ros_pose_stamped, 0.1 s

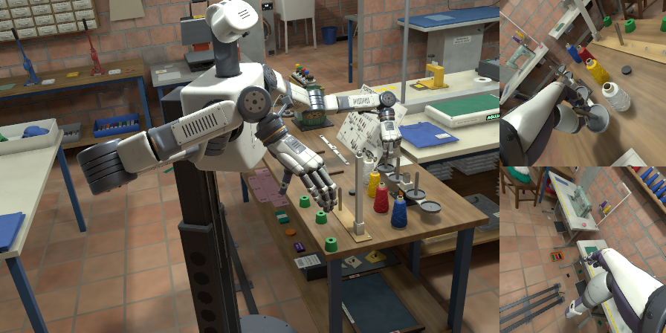R 359 -419 475, 0 -1 -100, 96 -29 0, 96, tips 15 -12 123, 21 106 124, 4 106 125, -13 107 122, -28 104 102. L 481 553 118, 0 0 -100, -27 96 0, 3, tips 14 -37 124, 24 -55 126, 6 -56 125, -10 -43 56, -22 -42 51. Base. Camera 549 -1262 976, -31 84 -44, 95 30 -10
right_pose: {position: {x: 0.3590, y: -0.4195, z: 0.4754}, orientation: {x: 0.804, y: 0.595, z: -0.002, w: 0.002}}
right_gripper: {position: 0.0960}
right_thumb: {thumb_x: 0.0150, thumb_y: -0.0120, thumb_z: 0.1231}
right_index: {index_x: 0.0211, index_y: 0.1057, index_z: 0.1242}
right_middle: {middle_x: 0.0040, middle_y: 0.1063, middle_z: 0.1253}
right_ring: {ring_x: -0.0125, ring_y: 0.1067, ring_z: 0.1216}
right_little: {little_x: -0.0281, little_y: 0.1044, little_z: 0.1022}
left_pose: {position: {x: 0.4808, y: 0.5530, z: 0.1184}, orientation: {x: -0.139, y: 0.990, z: 0.002, w: 0.003}}
left_gripper: {position: 0.0032}
left_thumb: {thumb_x: 0.0144, thumb_y: -0.0369, thumb_z: 0.1242}
left_index: {index_x: 0.0241, index_y: -0.0547, index_z: 0.1256}
left_middle: {middle_x: 0.0058, middle_y: -0.0555, middle_z: 0.1247}
left_ring: {ring_x: -0.0097, ring_y: -0.0432, ring_z: 0.0556}
left_little: {little_x: -0.0220, little_y: -0.0420, little_z: 0.0508}
base: {forward: 0.0000, left: 0.0000, turn_left: 0.000}

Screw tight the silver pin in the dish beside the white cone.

right_pose: {position: {x: 0.3589, y: -0.4196, z: 0.4755}, orientation: {x: 0.804, y: 0.595, z: -0.002, w: 0.002}}
right_thumb: {thumb_x: 0.0149, thumb_y: -0.0120, thumb_z: 0.1231}
left_pose: {position: {x: 0.4811, y: 0.5520, z: 0.1185}, orientation: {x: -0.165, y: 0.986, z: 0.002, w: 0.002}}
left_gripper: {position: 0.0000}
left_thumb: {thumb_x: 0.0144, thumb_y: -0.0364, thumb_z: 0.1242}
left_index: {index_x: 0.0242, index_y: -0.0552, index_z: 0.1256}
left_middle: {middle_x: 0.0058, middle_y: -0.0560, middle_z: 0.1247}
left_ring: {ring_x: -0.0099, ring_y: -0.0425, ring_z: 0.0559}
left_little: {little_x: -0.0215, little_y: -0.0416, little_z: 0.0516}
base: {forward: -0.0001, left: 0.0001, turn_left: 0.000}
